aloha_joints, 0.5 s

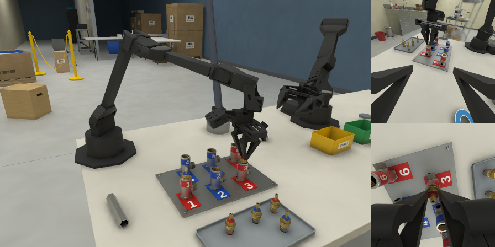R joints 49 27 77 0 75 143, 373 -105 89, 0 0 -100, 100 -7 0, 16. L joints 53 -16 147 141 23 34, 251 132 160, 34 -86 -37, -92 -39 6, 66. Camera 918 -468 440, -88 30 -37, 33 95 0
[0.925, -0.272, 2.562, 2.469, 0.407, 0.588, 1.00, 0.863, 0.475, 1.349, -0.001, 1.317, 2.501, 0.24]

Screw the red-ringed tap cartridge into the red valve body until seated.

[0.925, -0.272, 2.562, 2.469, 0.407, 0.588, 1.00, 0.862, 0.474, 1.349, 0.001, 1.316, 2.901, 0.17]
